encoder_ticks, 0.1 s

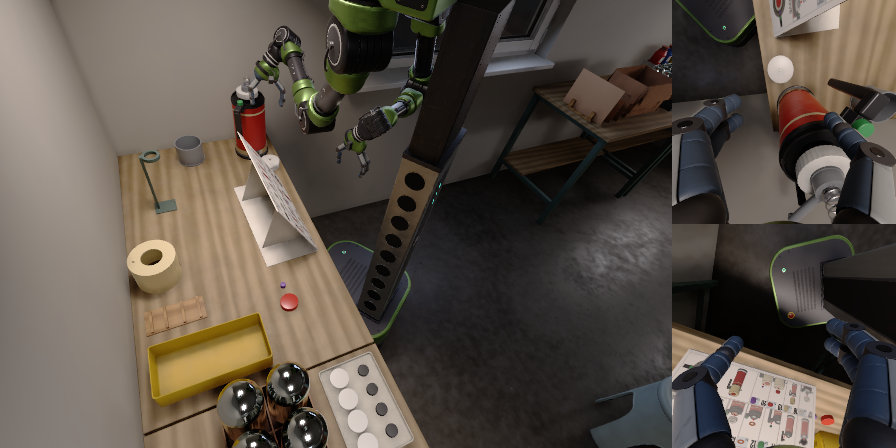R joints -87 -31 129 -41 -97 -93, 163 -48 169, 1 0 -100, -100 9 -1, 92, tips 0 -55 146, 12 54 147, -12 54 147. L joints -38 29 84 -44 -105 -115, 556 -44 294, -3 9 -100, 72 69 4, 91, tips 0 54 146, 12 -53 147, -12 -53 147. Torso joints 703. Base. Camera -263 962 1041, 27 -61 -74, -85 -51 11
1059,1691,3513,1584,944,986,92,0,-55,146,12,54,147,-12,54,147,1619,2375,3008,1543,856,740,91,0,54,146,12,-53,147,-12,-53,147,703,0,0,2048

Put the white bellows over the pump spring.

1060,1690,3514,1587,946,985,92,0,-55,146,12,54,146,-12,54,147,1614,2307,2989,1564,927,788,92,0,55,146,12,-54,147,-12,-54,147,703,0,0,2048
